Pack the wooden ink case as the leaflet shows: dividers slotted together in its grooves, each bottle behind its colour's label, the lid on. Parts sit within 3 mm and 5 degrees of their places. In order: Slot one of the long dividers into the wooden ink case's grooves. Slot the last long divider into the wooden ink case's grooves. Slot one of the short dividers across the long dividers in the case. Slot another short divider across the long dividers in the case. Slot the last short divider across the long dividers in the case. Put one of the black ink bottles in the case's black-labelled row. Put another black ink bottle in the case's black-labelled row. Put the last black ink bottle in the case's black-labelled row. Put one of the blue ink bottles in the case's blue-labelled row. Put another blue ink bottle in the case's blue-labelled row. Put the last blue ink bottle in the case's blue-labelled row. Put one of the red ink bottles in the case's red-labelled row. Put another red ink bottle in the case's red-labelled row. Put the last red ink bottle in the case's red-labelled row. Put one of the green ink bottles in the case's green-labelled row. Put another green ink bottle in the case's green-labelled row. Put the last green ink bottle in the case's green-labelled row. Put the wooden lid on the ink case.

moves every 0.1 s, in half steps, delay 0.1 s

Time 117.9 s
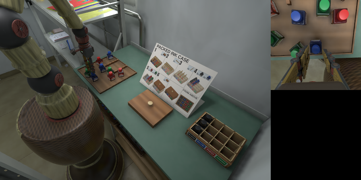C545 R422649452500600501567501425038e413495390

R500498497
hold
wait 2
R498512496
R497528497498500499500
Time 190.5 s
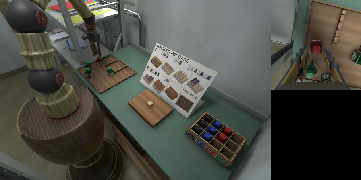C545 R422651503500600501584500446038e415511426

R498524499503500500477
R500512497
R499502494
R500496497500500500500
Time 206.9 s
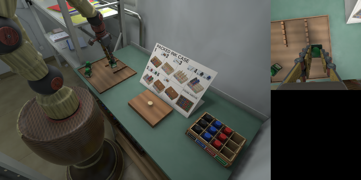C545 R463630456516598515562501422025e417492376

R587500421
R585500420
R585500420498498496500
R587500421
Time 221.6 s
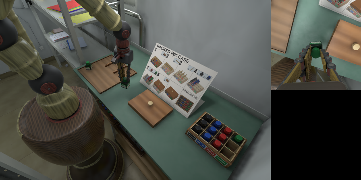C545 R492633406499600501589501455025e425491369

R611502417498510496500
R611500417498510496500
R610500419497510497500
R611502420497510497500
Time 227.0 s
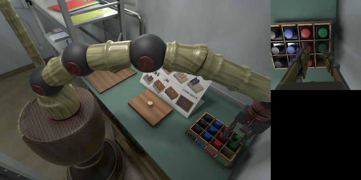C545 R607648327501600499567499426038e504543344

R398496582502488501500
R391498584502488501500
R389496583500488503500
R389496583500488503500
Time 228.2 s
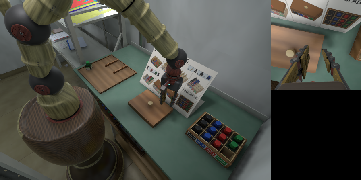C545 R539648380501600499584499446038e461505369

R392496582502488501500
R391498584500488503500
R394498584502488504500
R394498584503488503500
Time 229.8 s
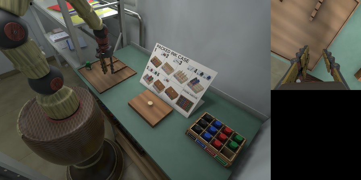C545 R448649451502600499598498478038e420497392

R392498585503490505500
R394496587502488504500
R394496587502488504500
R394496584503488503500
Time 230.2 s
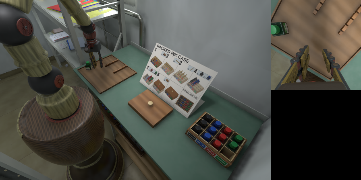C545 R425649469502600500599498486038e413500403

R401496577503488503500
R422496561
R446496544502496504500
R469496526500496503500
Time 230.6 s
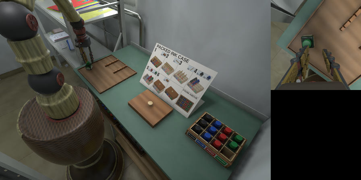C545 R406649484501600500600499493038e407504411

R481496513
R491498505
Re497488523
Re499488520
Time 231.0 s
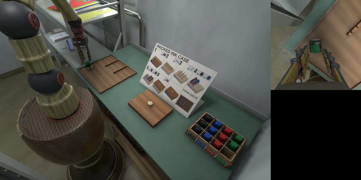C545 R403649486501600500600499494038e406504413

Re499490517
Re499494514
Re500494513
Re500494513
R500500497
R498514499
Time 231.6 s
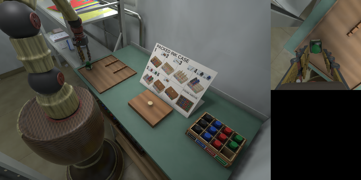C545 R403649487500600500600500494038e406504413

R497528500503500500500
R497530500
R500522497500500500477
R500510497500500500500
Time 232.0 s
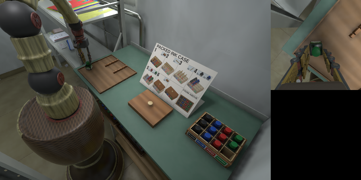C545 R403655487500600501600500494038e406506417

R500502497
hold
hold
hold
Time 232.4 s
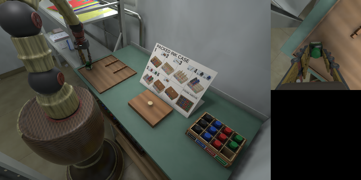C545 R403656487500600501600500494030e406507417

hold
hold
hold
hold
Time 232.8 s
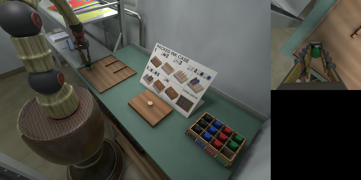C545 R403656487500600501600500494025e406507417

hold
R499498494
R501498493
hold
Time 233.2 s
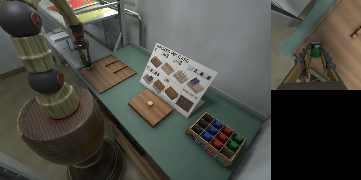C545 R403656487500600501600500494025e406507417

hold
R500498497
hold
R500492497
R500472497
R500442497
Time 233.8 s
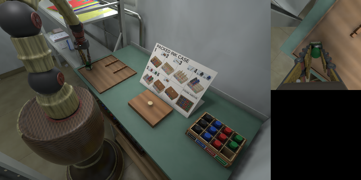C545 R403654486500600501600500494025e406506416

R500408497
R509392486
R539402462500504500500
R569432437500508500500
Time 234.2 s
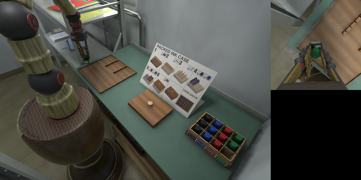C545 R407635483500600502600500493025e408497402

R591466419497510500500
R599490410498512499500
R601502407498512499500
R601502407497512497500
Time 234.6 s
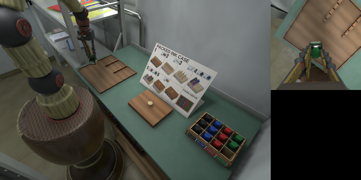C545 R427631466499600502599501485025e413492386

R601500407497512497500
R600500408498512496500
R601502407498512496500
R603502408497512497500
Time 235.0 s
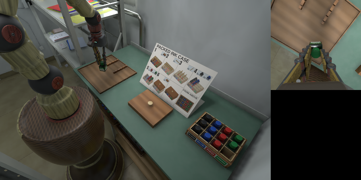C545 R449632447499600502597501477025e416490376

R603502408497512497500
R601502407497512497500
R601500407498512496500
R603500408498512496500
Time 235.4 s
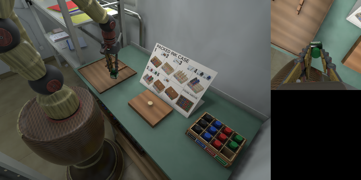C545 R471632428499600502595502468025e420490372

R603500408497512497500
R603502408497512497500
R603502408495512496500
R603502408495512496500
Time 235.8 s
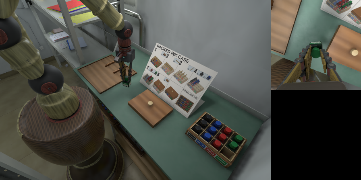C545 R493633409499600502592501460025e428491371

R601500407497512497500
R603500408497512497500
R604500407497512497500
R604502407497512497500
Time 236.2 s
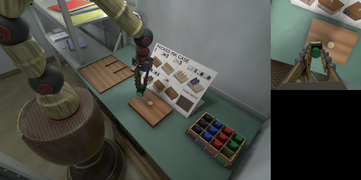C545 R515634390499600501588501452025e440494368

R604502407498510496500
R603500408498510496500
R603500408498512499500
R603500408498512499500
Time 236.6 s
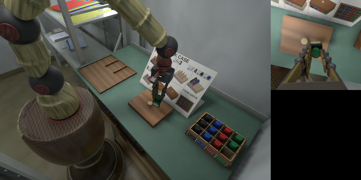C545 R537634370500600501584501445025e456499363

R604502407497512497500
R603502408497512497500
R604502409497512497500
R604500409497512497500
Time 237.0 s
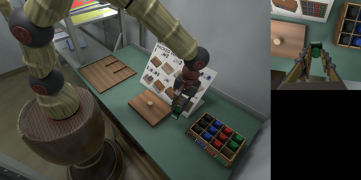C545 R560635351499600500578501438025e472507356

R603500408500512497500
R601500410500512497500
R603502411498512496500
R603502411497512497500
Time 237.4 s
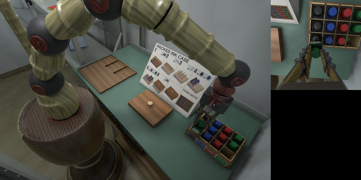C545 R582636332500600501573501431025e487520347

R600502414497510497500
R591502419498510496500
R569500440500508497500
R546498460500506497500
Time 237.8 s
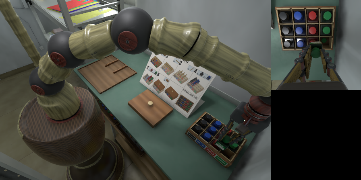C545 R601636315499600500567501426025e501538338

R526496477
R513496487497502497500
hold
hold
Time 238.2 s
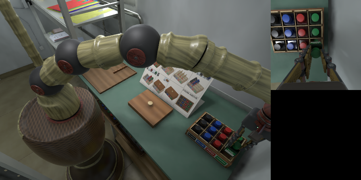C545 R605636312500600499566499425025e504543336

hold
R497496500
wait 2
R495496503
hold
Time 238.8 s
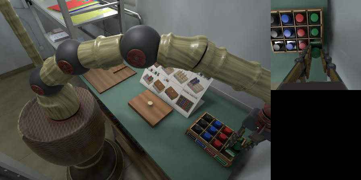C545 R605637312500600499566499425025e504543336

R496494505
hold
hold
R497506500
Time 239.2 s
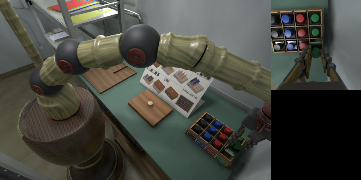C545 R605636312500600499566499425025e504543336

R499518502501500498500
R497526503
R496524502
R494522501
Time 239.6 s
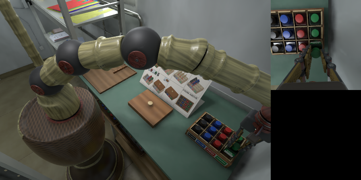C545 R605641312501600500566499425025e505545336

R496524502
R496530502
R497538500
R497538500
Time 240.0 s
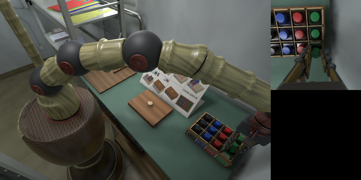C545 R605648312501600500566499425025e506548336

R497534500
R496522502
R496514502500500500513
hold
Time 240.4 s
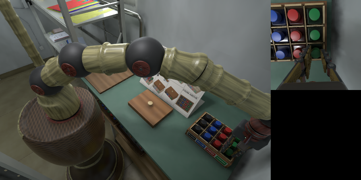C545 R605655312501600500566499425025e507551335

hold
hold
hold
hold
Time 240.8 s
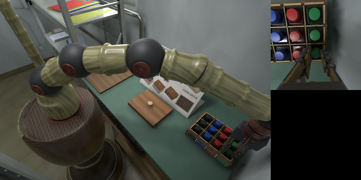C545 R605656312501600500566500425028e507551335

hold
hold
hold
hold
R496470502
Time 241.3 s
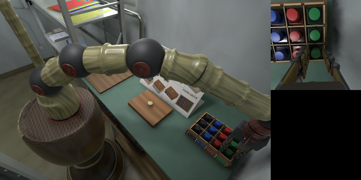C545 R605656312501600500566500425038e507551335

R488446508
R461446533
R431470560
R416486576
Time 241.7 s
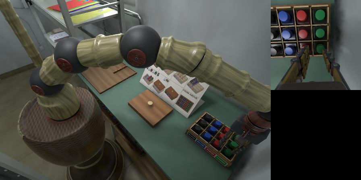C545 R598648318501600500566499425038e501538339

R414494577502500501506
R414500577
R416500576500500503500
R414500574
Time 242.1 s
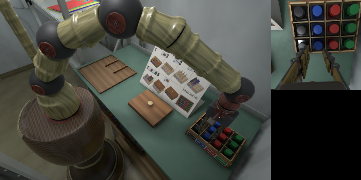C545 R580648335501600500566499425038e489524348

R413498576
R414498577
R414498577
R414498577
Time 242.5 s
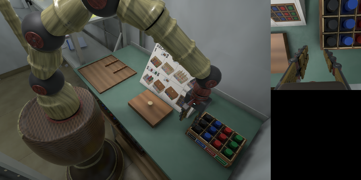C545 R562648351501600500566499425044e478514356

R416498576
R414498574
R413500576
R414498577
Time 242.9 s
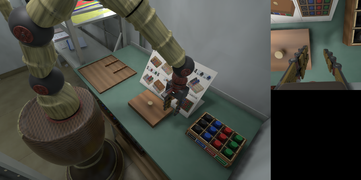C545 R544649367501600500566499425044e467507363

R416500576
R419498571502498501500
R426498566
R445498548
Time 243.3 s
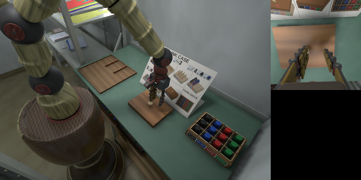C545 R527649383501600499567499425044e456502369

R466498529
R486498511
hold
hold
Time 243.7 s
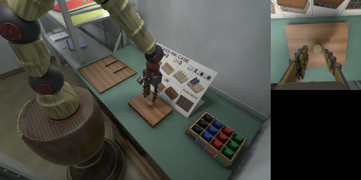C545 R523649387501600500567499426044e454501370

hold
hold
hold
R500498497
hold
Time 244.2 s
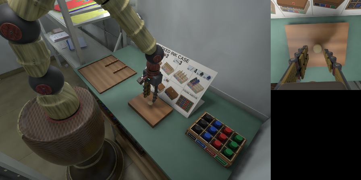C545 R523649387501600500567500426044e454501370

hold
hold
R498512493
R499530489
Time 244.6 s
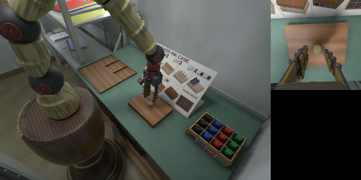C545 R523650386501600500567500426044e455502370

R500542490
R499540494
R500532497500500500500
R497522497500500500474
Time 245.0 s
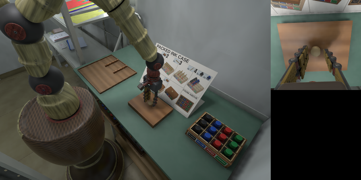C545 R523659385500600500567500425044e461506371

R497512497
R498504499
hold
hold
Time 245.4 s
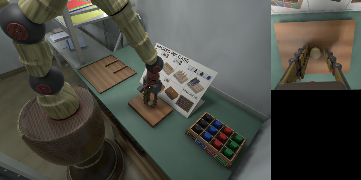C545 R523661385500600500567500425042e462507371

hold
hold
hold
hold
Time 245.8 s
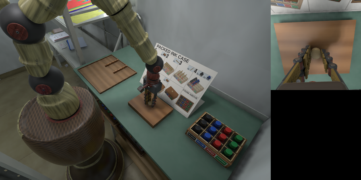C545 R523661385500600500567500426029e462507371

R498474499
R498448499
R500416497
R501402493
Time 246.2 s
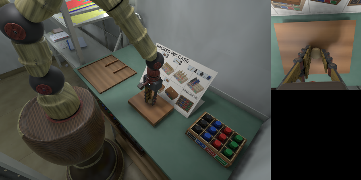C545 R523652385500600500567500426028e456502370

R523404478
R548426457
R573460438
R586488428
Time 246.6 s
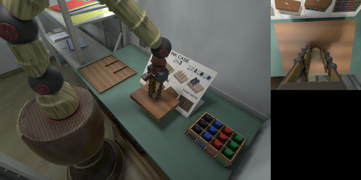C545 R532637377500600501567500426028e454499366

R587502424
R586500423
R583500423
R583500426498502496500
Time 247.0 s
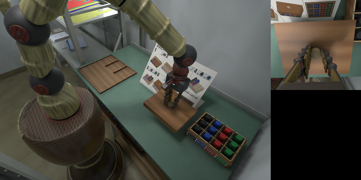C545 R551638361499600501567501426028e467505360

R582502427
R578502432
R559500450
R536498468
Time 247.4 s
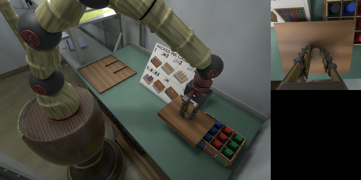C545 R567639347499600501566501425028e478513354

R515494484
R505494494
hold
R500496500
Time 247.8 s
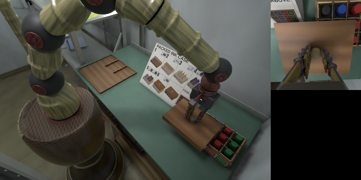C545 R570639345501600500566500425028e480514353

hold
hold
hold
hold
R495496503
